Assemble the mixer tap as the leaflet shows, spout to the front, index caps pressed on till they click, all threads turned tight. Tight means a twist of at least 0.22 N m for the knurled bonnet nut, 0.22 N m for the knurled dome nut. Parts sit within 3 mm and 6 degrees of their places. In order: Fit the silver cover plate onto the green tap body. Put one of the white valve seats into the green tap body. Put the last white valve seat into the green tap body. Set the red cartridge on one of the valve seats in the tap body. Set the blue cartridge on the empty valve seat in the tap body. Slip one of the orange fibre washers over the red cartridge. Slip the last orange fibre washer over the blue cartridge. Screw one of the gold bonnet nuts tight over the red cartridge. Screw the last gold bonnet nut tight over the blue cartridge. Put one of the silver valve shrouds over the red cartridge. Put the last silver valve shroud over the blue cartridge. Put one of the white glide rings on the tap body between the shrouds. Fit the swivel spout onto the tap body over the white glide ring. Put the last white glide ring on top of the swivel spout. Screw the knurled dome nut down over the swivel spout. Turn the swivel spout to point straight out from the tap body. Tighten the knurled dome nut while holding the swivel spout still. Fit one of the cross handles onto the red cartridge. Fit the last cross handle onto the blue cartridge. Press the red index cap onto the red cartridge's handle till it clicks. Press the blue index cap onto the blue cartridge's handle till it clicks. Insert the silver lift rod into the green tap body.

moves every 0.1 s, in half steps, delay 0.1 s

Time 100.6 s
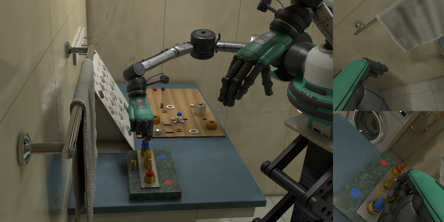C524 R489644521502600502528501404002t517534606i518557608m506545563r489542556l478542551e538582599 L545569432501600500590499544096t515512623i521394624m504394625r487393622l472396602e625577419

R501518502500494500500
R502514499500488500500
R502508499500490500500
R502502499
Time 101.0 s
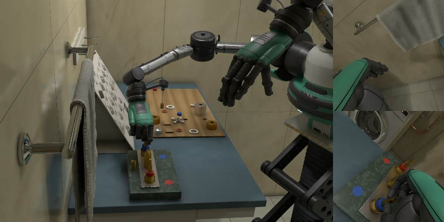C524 R489647521502600502531501405002t517534606i518557608m506545563r489542556l478542551e538584597 L545569432501600500590499544096t515512623i521394624m504394625r487393622l472396602e625577419

hold
hold
Rt500504499i501496498
Rt499500500i500499500
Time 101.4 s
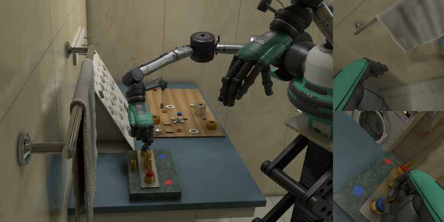C524 R490648521502600502533501406002t517534606i518557608m506545563r489542556l478542551e538584596 L545569432501600500590499544096t515512623i521394624m504394625r487393622l472396602e625577419

Rt500499500i500501500
Rt501498500i500502500
Rt501497501i500503500
Rt500497500i499503500
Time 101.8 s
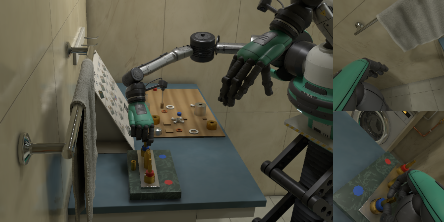C524 R489648521502600502533501406004t518532607i518559608m506545563r489542556l478542551e538584596 L545569432501600500590499544096t515512623i521394624m504394625r487393622l472396602e625577419

Rt500496500i499506499m500499504r500500503l501498502
Rt500498499m500498507r500499504l500499503
Ri500503500m500499508r500498507l501498506
Rt500501500m500500506l500499504
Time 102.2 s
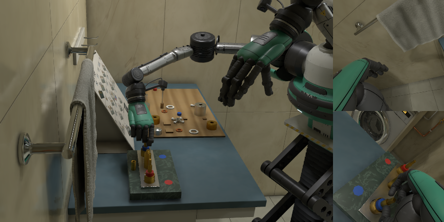C524 R489648521502600502533501406010t518528606i518564607m506543568r490541559l478540554e538584596 L545569432501600500590499544096t515512623i521394624m504394625r487393622l472396602e625577419

R500490500m500501504r500500503
R501474502m500500503r500500502l500500502
R506454513500502500500t499494500i499506500m500500502r500500502
R516440532500506500500t499492501i499508500l501500502
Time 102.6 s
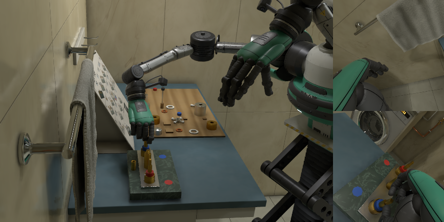C524 R490645521502600502533501406010t518529607i518565608m506543574r490540564l478539558e538583597 L545569432501600500590499544096t515512623i521394624m504394625r487393622l472396602e625577419

R528446558499514498500r500500502
R540470583500520496500t500497500e539478603
R548490599500522496500t500499499
R549498603499522494500
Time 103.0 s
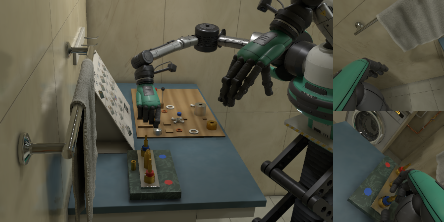C524 R496636535503600502523501403021t517522607i517573608m506543574r490540566l479539559e543578612 L545569432501600500590499544096t515512623i521394624m504394625r487393622l472396602e625577419

R549500603501522493500
R549500603502522495500
R549500601500522496500
R549500601499524494500
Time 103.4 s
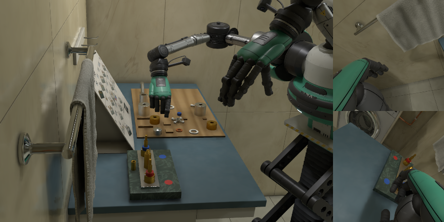C524 R506636556506600501507500400022t517521606i517573608m506543574r490540566l479539559e557580634 L545569432501600500590499544096t515512623i521394624m504394625r487393622l472396602e625577419

R549504601499524494500
R547512602499524494500
R541532589500520496500e589520542
R533556568500514496500e566518526
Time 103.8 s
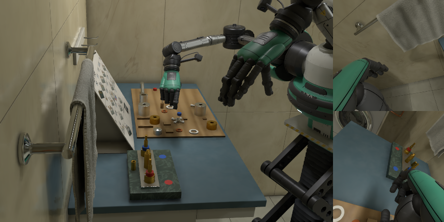C524 R516637577509600498489499401022t517521606i517573608m506543574r490540566l479539559e577584649 L545569432501600500590499544096t515512623i521394624m504394625r487393622l472396602e625577419

R521574543501508497500e535512512
R510582522e508504503
R504578509
R501560502
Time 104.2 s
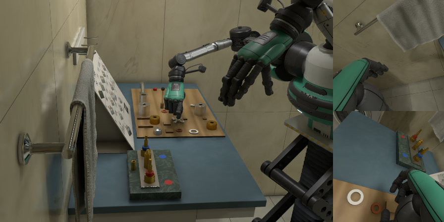C524 R520653585510599498484500401022t517521606i517573608m506543574r490540566l479539559e586586652 L545569432501600500590499544096t515512623i521394624m504394625r487393622l472396602e625577419

R500534500
hold
hold
hold
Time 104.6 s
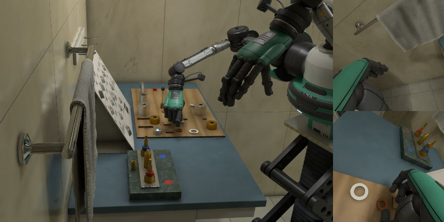C524 R520660585510599498484500401022t517521606i517573608m506543574r490540566l479539559e584586652 L545569432501600500590499544096t515512623i521394624m504394625r487393622l472396602e625577419

R500500500
R500506500
R502516499
R502524499
R502528499
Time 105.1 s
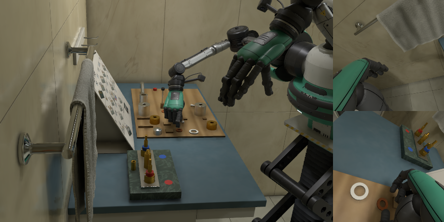C524 R520661585510599498484500401022t517521606i517573608m506543574r490540566l479539559e583586651 L545569432501600500590499544096t515512623i521394624m504394625r487393622l472396602e625577419

R500526500
R500524500
R502518499
R502508499
